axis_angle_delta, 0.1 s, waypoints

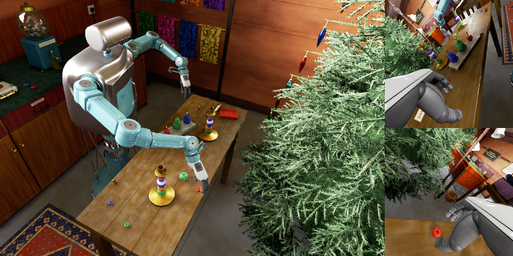R 646 -349 49, 0 0 -100, 65 -76 0, 54, tips 15 12 124, 24 81 125, 7 81 125. L 402 347 102, 0 0 -100, -62 78 0, 50, tips 15 -14 125, 24 -79 125, 6 -79 125. Base. Camera 704 -1074 1010, -12 76 -64, 98 21 6

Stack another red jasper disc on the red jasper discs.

right position: 0.0 0.1 -0.5; rotation: -0.51 -0.60 0.61 0.4; gripper: 5.4; thumb: 0.0 0.1 0.0; index: 0.0 0.0 0.0; middle: 0.0 0.0 0.1
left position: 0.0 0.0 0.1; gripper: 5.0; thumb: 0.0 0.0 0.0; index: 0.0 0.0 0.0; middle: 0.0 0.0 0.0
base: 0.0 0.0 0.0
